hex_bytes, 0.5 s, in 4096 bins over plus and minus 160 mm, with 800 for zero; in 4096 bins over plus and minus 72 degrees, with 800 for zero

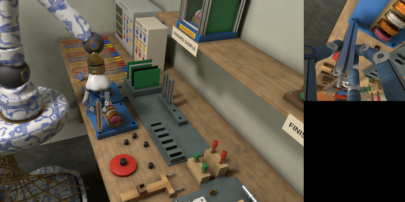R -146 603 756, 10 98 -19, 89 -1 45, 10, tips 0 -29 146, 6 1 146, -4 1 146. Base. Camera 737, 4 59 81, 100 -7 0

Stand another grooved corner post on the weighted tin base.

82E7FB8D7800800800D5F800800800800800800800800800800800800
